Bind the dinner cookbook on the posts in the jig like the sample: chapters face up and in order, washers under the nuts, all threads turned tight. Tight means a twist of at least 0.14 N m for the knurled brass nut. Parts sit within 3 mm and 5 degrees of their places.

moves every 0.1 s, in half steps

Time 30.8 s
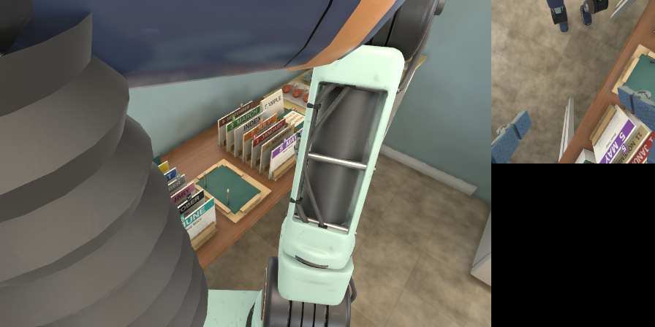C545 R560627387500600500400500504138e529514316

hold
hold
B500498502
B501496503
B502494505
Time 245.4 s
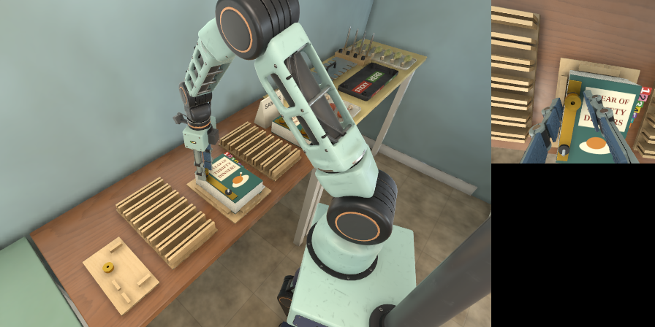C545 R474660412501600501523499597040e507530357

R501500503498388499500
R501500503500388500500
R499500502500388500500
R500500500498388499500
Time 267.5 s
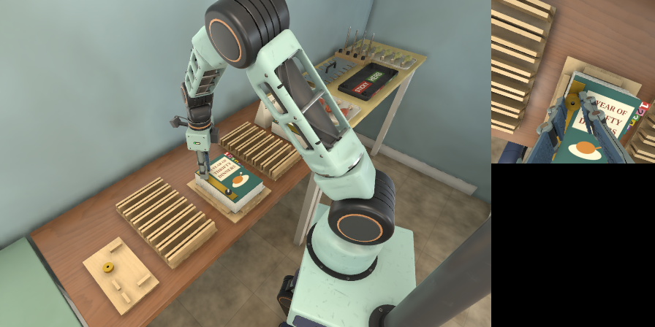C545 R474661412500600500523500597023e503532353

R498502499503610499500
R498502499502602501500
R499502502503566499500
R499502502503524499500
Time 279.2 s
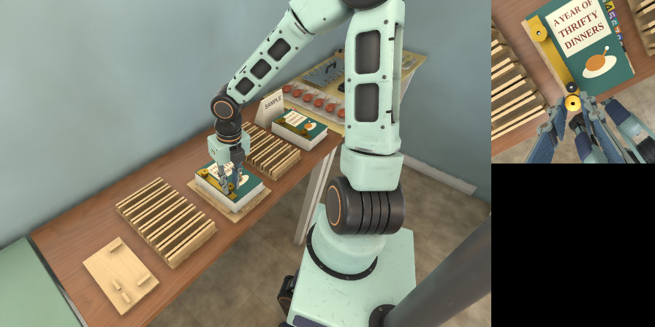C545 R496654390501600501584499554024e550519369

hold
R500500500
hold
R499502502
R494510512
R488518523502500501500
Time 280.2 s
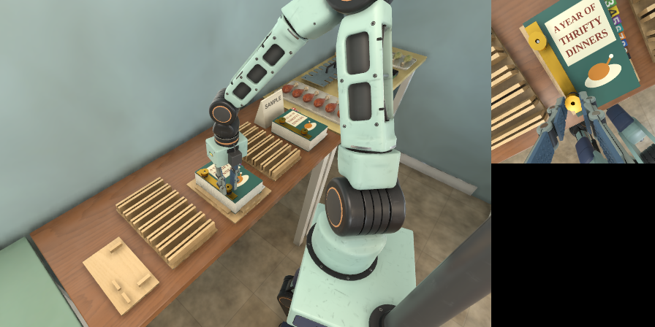C545 R494659393500600502584499554024e547522374

R500510500
R500508500
R500506500
hold
hold
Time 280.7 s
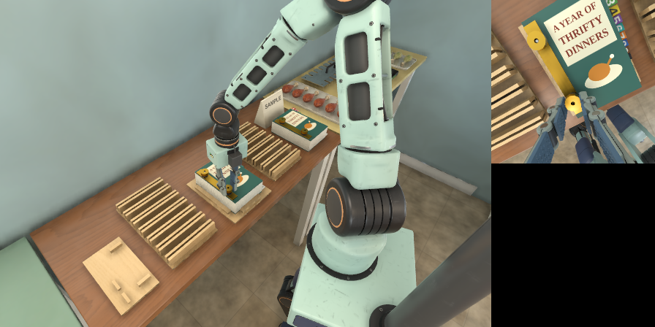C545 R494660393500600501584499554024e547523375

R500506500500546500500
R500506500499592502500
R498506499500612500500
R499504502500612500500
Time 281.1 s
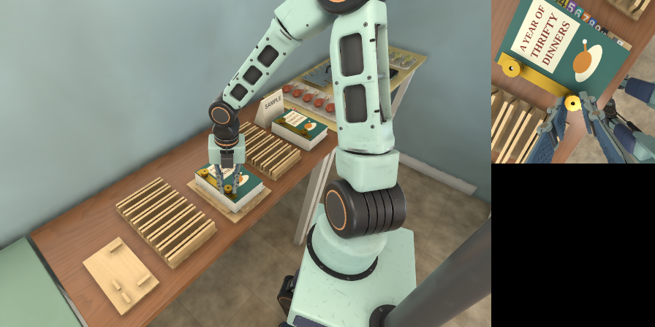C545 R494660393500600501600500494024e543521371

R499504502499614502500
R499504502502614501500
R499504502502616501500
R499504502501614503500
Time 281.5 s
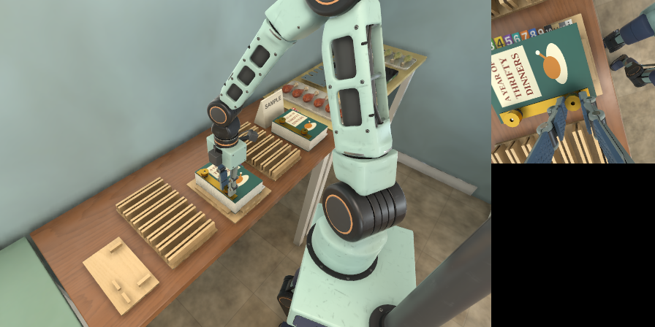C545 R493660393500600501562501421024e538520366

R499504502501614503500
R499502502501614503500
R499502502502616501500
R499502502502614501500
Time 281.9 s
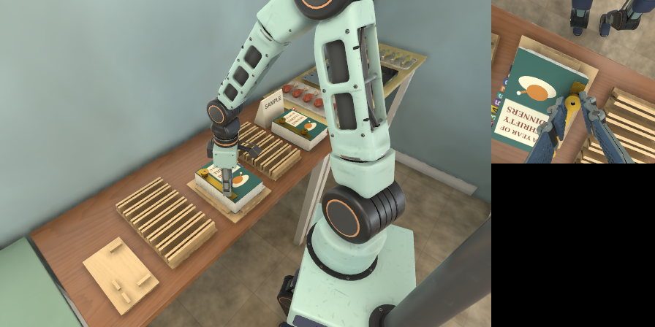C545 R493660394500600501483501401023e533519361

R502502501501612503500
R502502501502614501500
R502502501502614501500
R502502501502612501500
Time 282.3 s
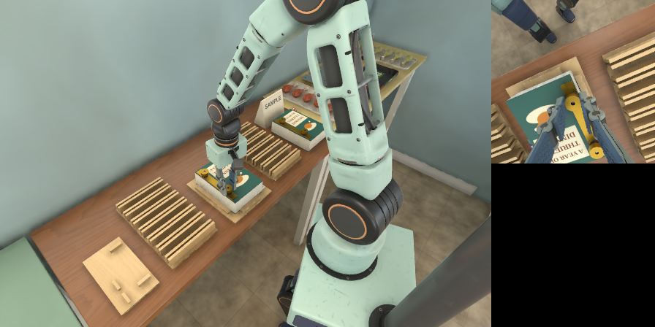C545 R493660394500600501415501447023e529518357

R502502501502612501500
R502502501502614501500e484502487
R502502501502614501500
R502502501502604501500
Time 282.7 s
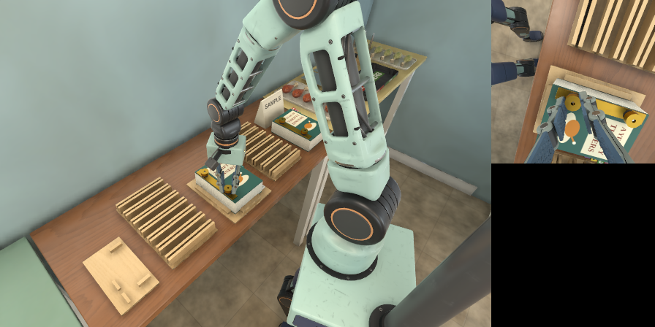C545 R494660394500600501404500527023e526519354

R502502501502566501500
hold
R502502501502504501500
hold
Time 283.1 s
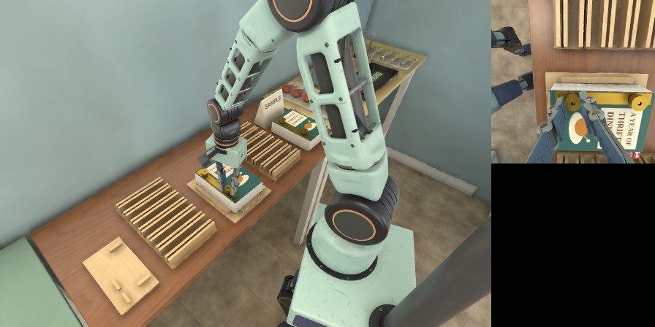C545 R494660394501600501411500546023e524519352

hold
R500502500502546501500
R500502500502592501500
R500502500501608503500
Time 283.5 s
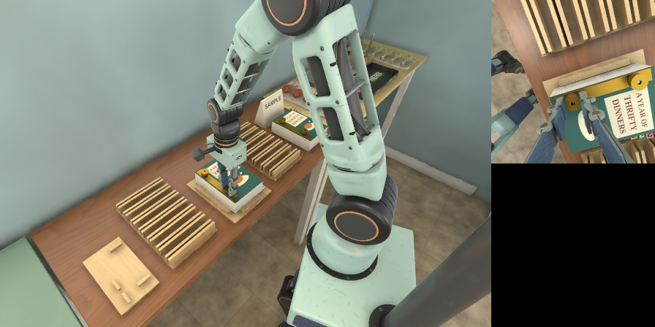C545 R494660393501600501438500579023e522519350

R500502500501612503500
R500502500504612502500
R498502499504612502500
R498502499504612502500
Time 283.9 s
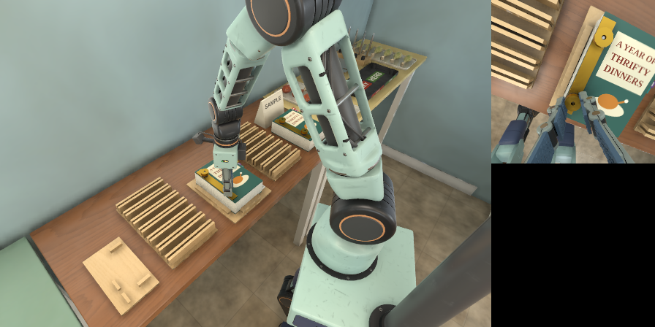C545 R494660393500600501518499598023e517520346

R498502499502612501500
R498502499502612501500
R498502499502604501500
R498502499502566501500
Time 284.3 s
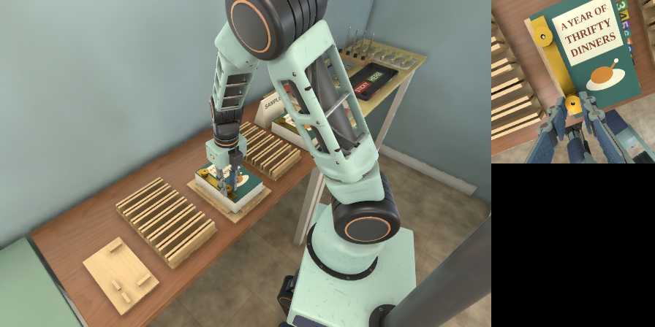C545 R493660393500600500582499558023e511522340

hold
hold
hold
R500502500502500501516
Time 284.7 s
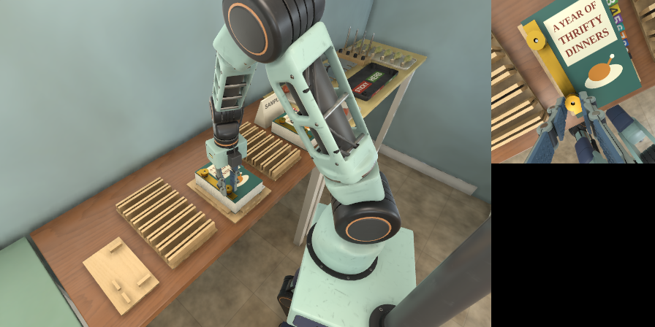C545 R493660393500600500584499554024e511523339

hold
R500500500
hold
R500500500500474500500
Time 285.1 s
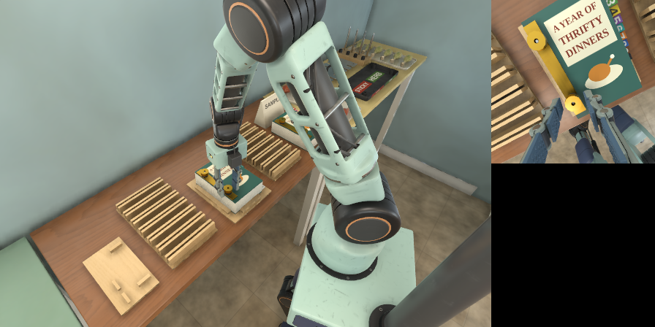C545 R493660393500600501583499556040e511522339

R500502500501430498500
R502500501499400497500
R501500503499388497500
R499500502498388499500
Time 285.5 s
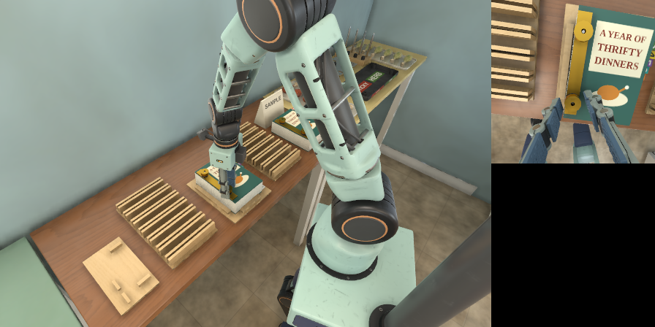C545 R494660393501600501523498597040e515521343

R500500500498386499500
R502498501500390500500
R500500500500388500500
R499500502498388499500
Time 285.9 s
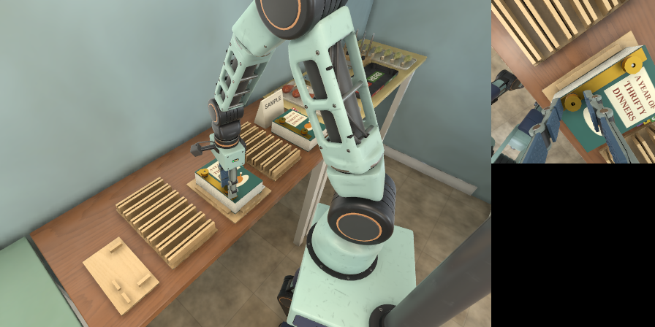C545 R494660393500600502444499583040e520519348

R499500502499388497500
R500500500501386498500
R500500500500388500500
R500500500498390499500
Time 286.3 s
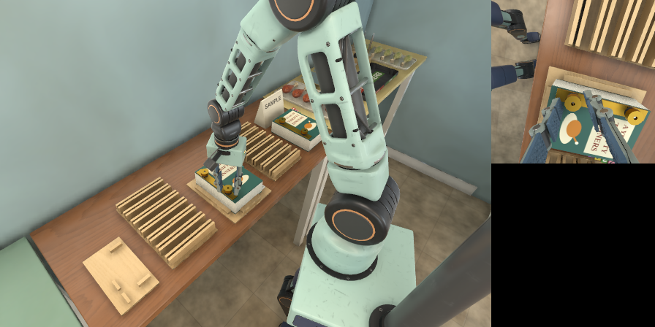C545 R494660394500600502401500513040e524519352

R500500500499390497500
R498500499499388497500
R498500499498390499500
R500500500498390499500
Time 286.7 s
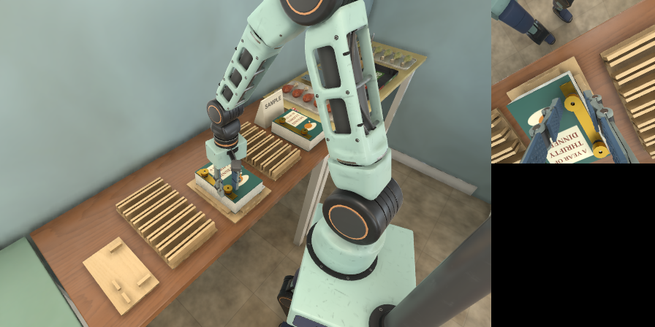C545 R493660394500600502423501436040e528519356

R500500500500388500500
R498500499500388500500
R498500499500388500500
R500502500499390497500
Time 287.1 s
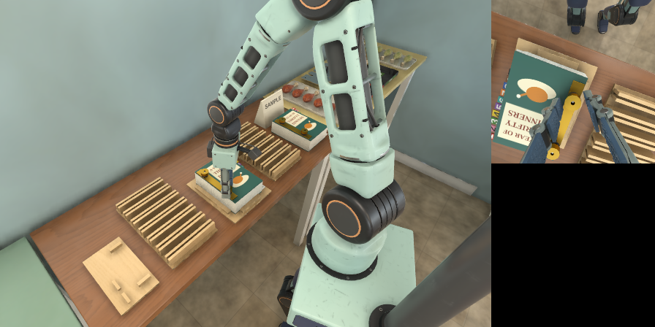C545 R493660394500600501497501400040e532519360

R501502498499388497500
R500500500500388500500
R501500498500390500500
R501502498500388500500
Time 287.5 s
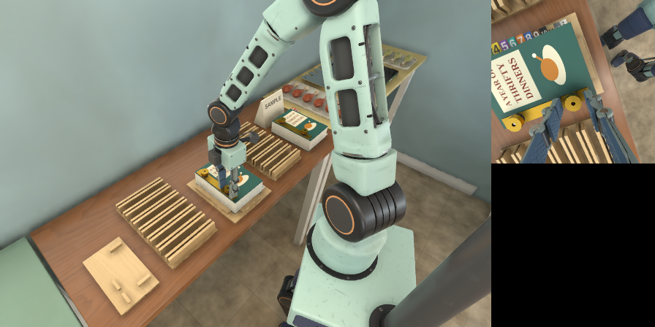C545 R493660393500600501572501431040e536519365

R501502498500388500500
R502500501501388498500
R503500499501388498500
R500502500500386500500e529512531
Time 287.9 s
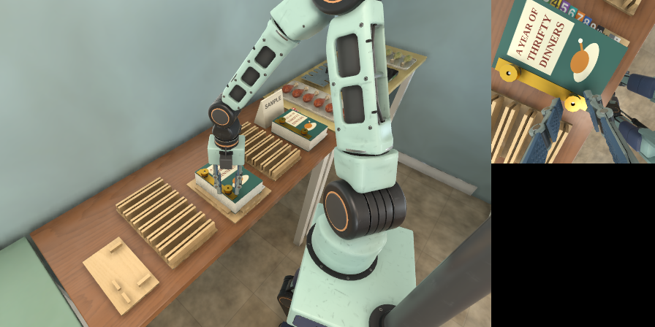C545 R494661393500600502600500507040e541521369

R500502500498388499500
R502500501500414500500
R500500500500458500500
hold
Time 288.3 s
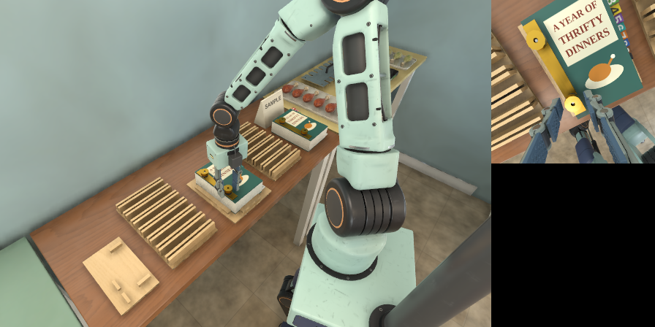C545 R494661393500600501584499555040e546523374

hold
R500500500500502500460
hold
R500500500500500500500
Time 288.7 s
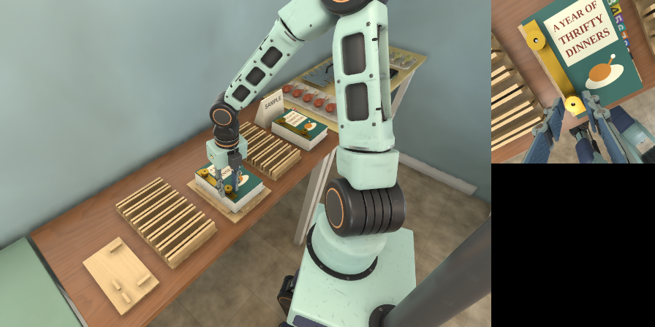C545 R494661393500600501584499554029e545523374

hold
hold
hold
R500500500500524500500
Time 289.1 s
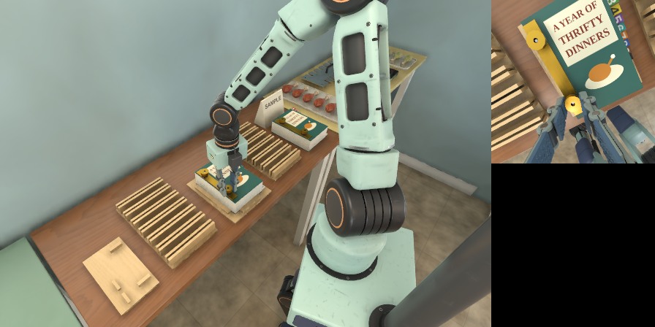C545 R494661393500600501585499553023e546523374

R500500500500570500500
R500500500500602500500
R500500500500612500500
R500500500500610500500
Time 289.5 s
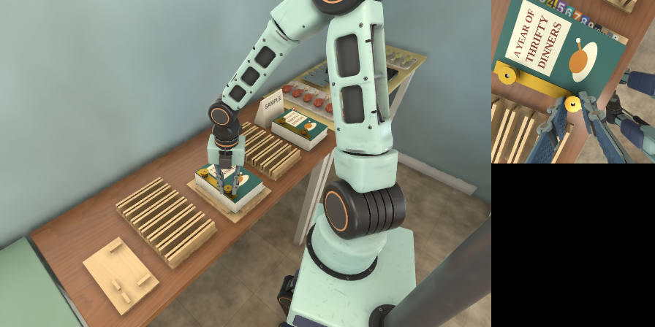C545 R494661393500600501599500483023e541521370

R499500502501614503500
R499498502501614503500
R499498502502610501500
R499498502502610501500
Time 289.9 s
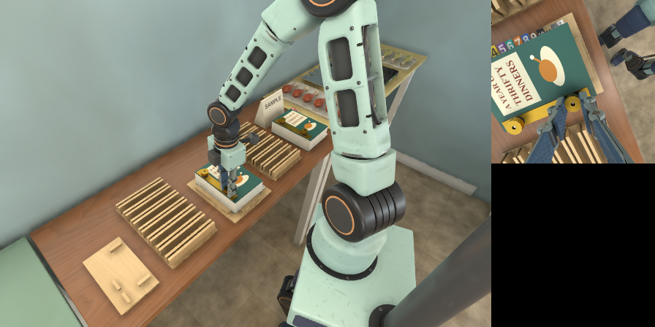C545 R493661393500600501553501415023e536520365

R499498502501612503500
R499498502501612503500
R499498502502610501500
R499498502502612501500
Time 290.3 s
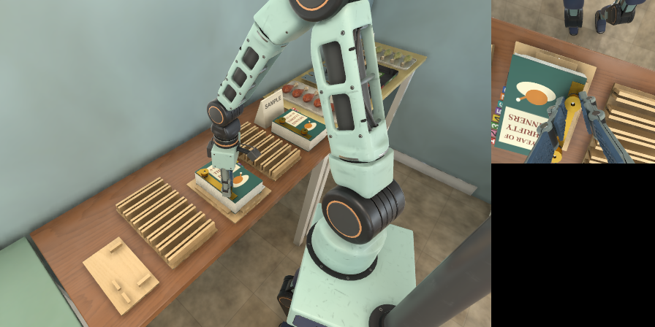C545 R493661394500600501473501404023e532519361

R500498500502612501500
R500498500502612501500
R502498501502612501500
R502498501502612501500
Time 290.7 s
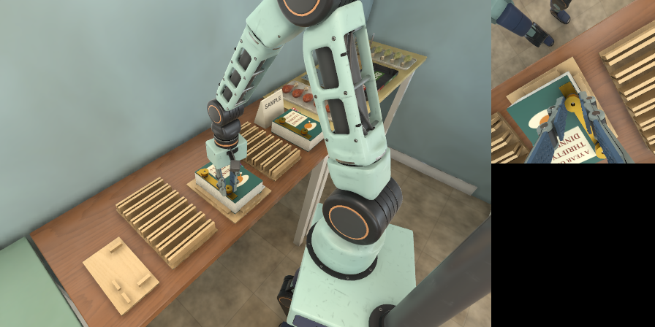C545 R493661394500600501410500457023e527519356

R502498501502612501500e487498482
R502498501502610501500
R502498501502612501500
R502496501502612501500
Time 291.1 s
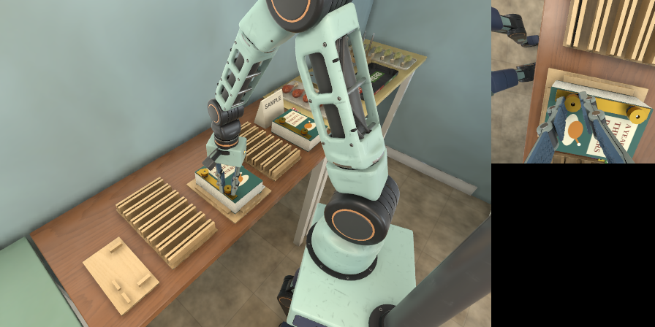C545 R494661394500600501407500538023e524519353

R500496500502614501500
R500498500504612502500
R500498500504610502500
R500498500502612501500
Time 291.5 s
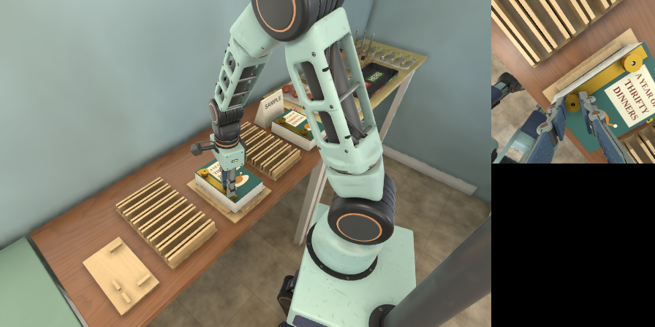C545 R494661393500600501466499594023e519520348

R500498500502614501500
R500498500502612501500e482504477
R500498500502612501500
R498498499504612502500
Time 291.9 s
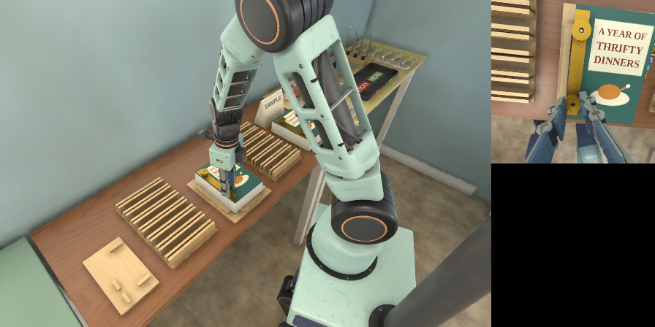C545 R494661393500600500548500588023e514521344

R498498499504612502500
R500496500502586501500
R500496500503544499500
hold
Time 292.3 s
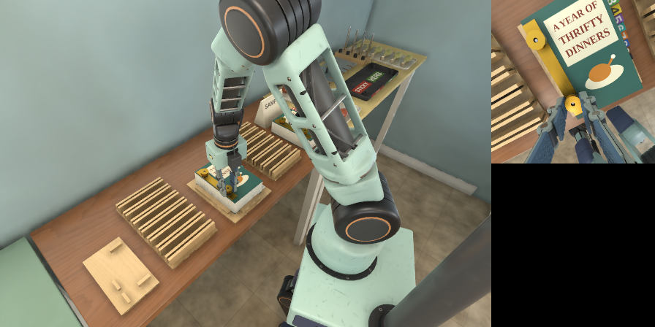C545 R493661393500600501584499554023e510523339

hold
R500496500500498500516
hold
hold
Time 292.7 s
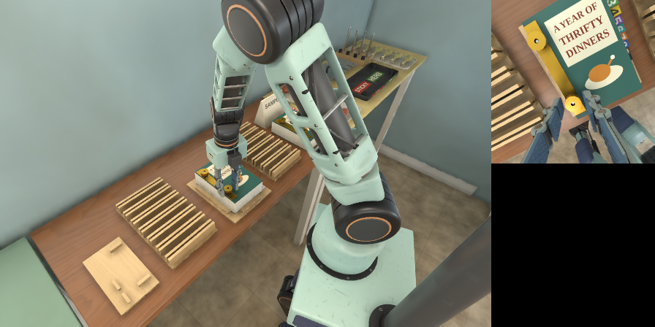C545 R493660393500600501584500555040e510523339

R501502498501500498500
R501502498501492498500
R500502500500454500500
R502502501498412499500
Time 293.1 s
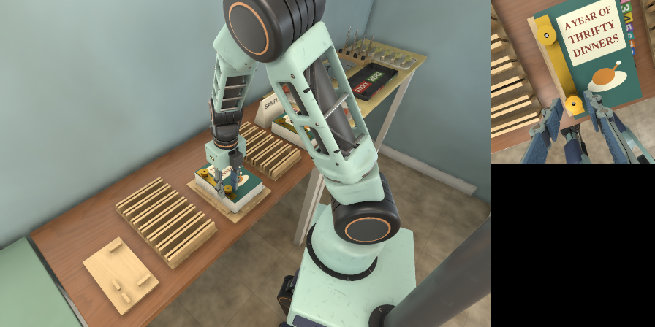C545 R493661393500600501569499572040e511523340

R504502502499392497500
R499500502501388498500
R500500500500388500500
R502500501498388499500
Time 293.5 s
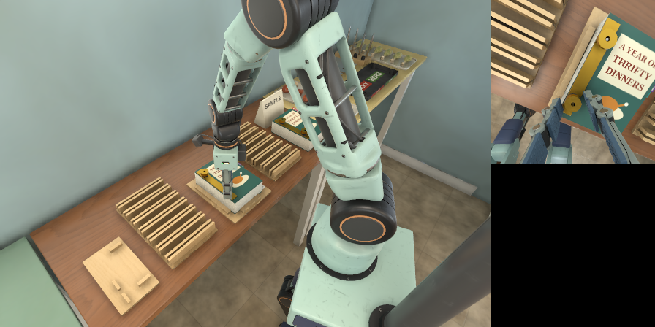C545 R494661393500600502492498600040e516521345

R501500503498388499500
R499500502498388499500
R500498500501388498500
R500498500501390498500
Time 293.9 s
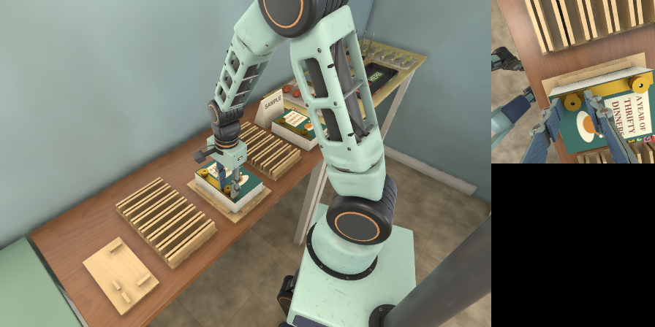C545 R494661394500600502421499561040e521519350

R498500499498390499500
R499500502498388499500
R500500500498388499500
R499500497499390497500
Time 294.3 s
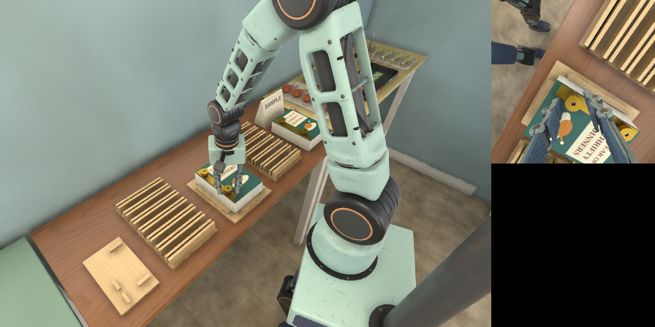C545 R494661394500600502402500482040e525519354

R498500499501388498500
R497500501500388500500
R500500500498388499500
R500500500498388499500
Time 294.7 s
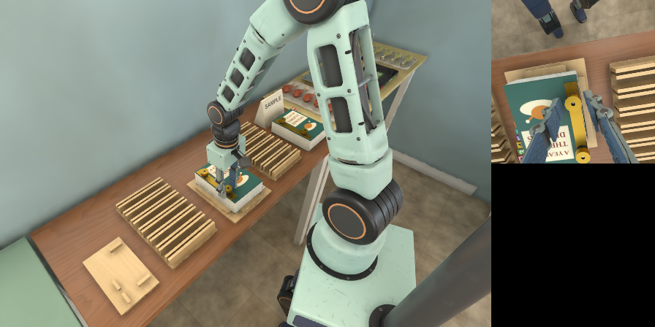C545 R493661394500600502448501415040e529519358

R500500500500388500500e526502524
R500500500500388500500
R501500498501388498500
R499500497501388498500
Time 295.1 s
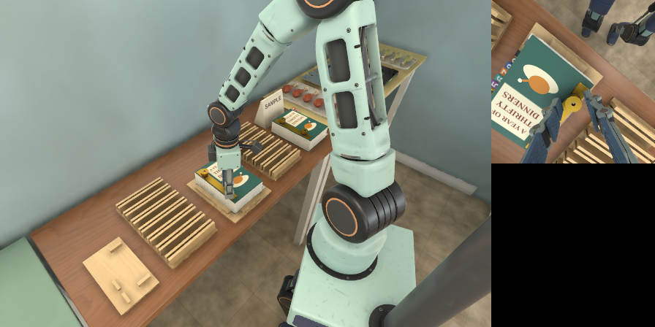C545 R493661394500600502528502404040e534519363

R501500498499388497500
R502502501498390499500
R500502500500388500500
R501500498500388500500
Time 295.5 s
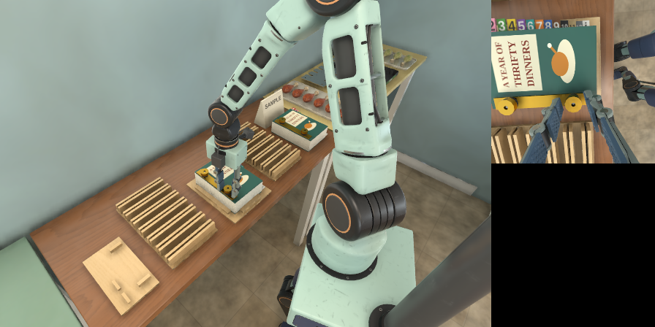C545 R493661393500600501590501456040e538520367

R501500498501388498500
R502502501500386500500
R502502501500386500500
R503500499500398500500
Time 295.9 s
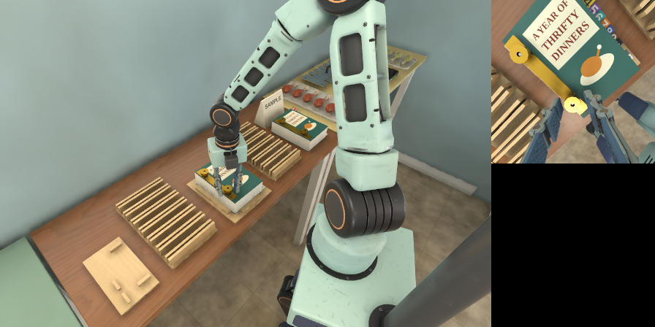C545 R494661393500600501593500538040e544522373

R501500498501436498500
hold
R498500499500496500500
R500500500500500500460
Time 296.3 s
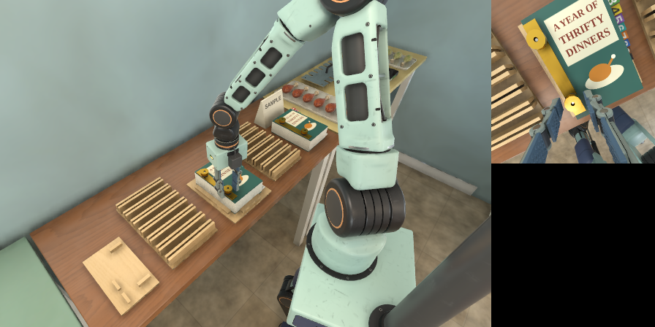C545 R494661393500600502584499555040e545523374

hold
hold
hold
hold
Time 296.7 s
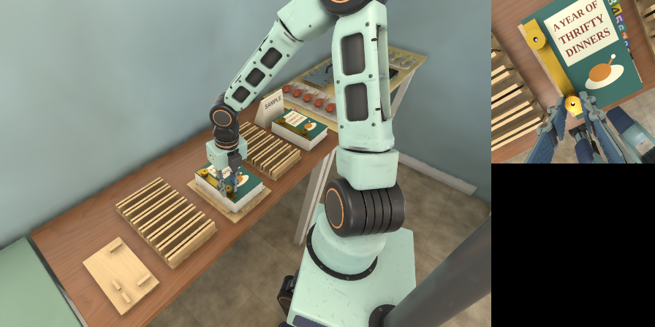C545 R494661393500600502584499555024e545523374

hold
R500500500499508502500
R500500500499548502500
R500500500499588502500
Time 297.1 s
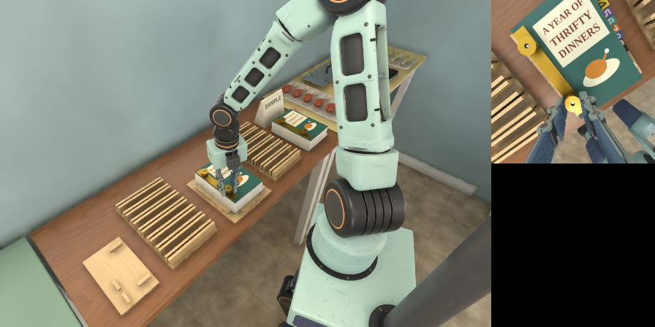C545 R494661393500600502594499534023e544522373

R500500500499608502500
R499498502499612502500
R499498502499612502500
R499498502499612502500
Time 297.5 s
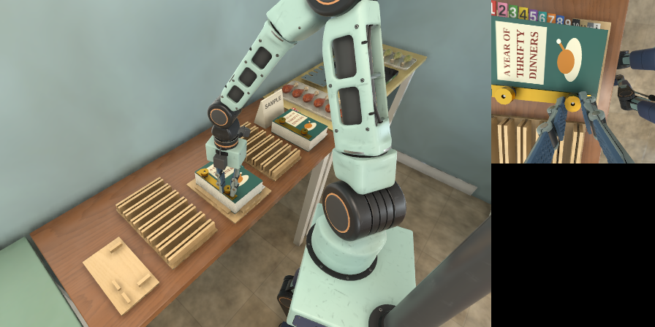C545 R493661393500600501588500453023e539521368

R499498502501612503500
R499498502502612501500
R499498502502612501500
R501498503502612501500
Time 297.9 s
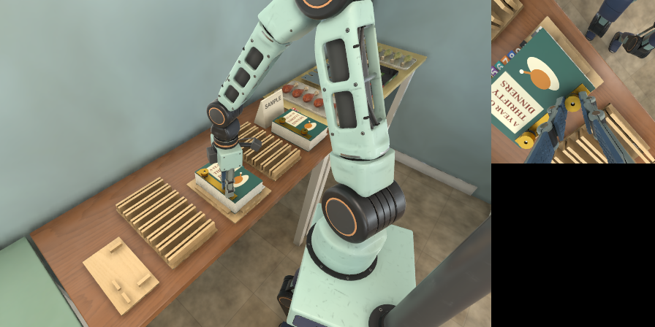C545 R493661393500600501524501403023e534520364

R501498503502612501500
R502498501502612501500
R502498501502612501500e487496482
R502498501502612501500
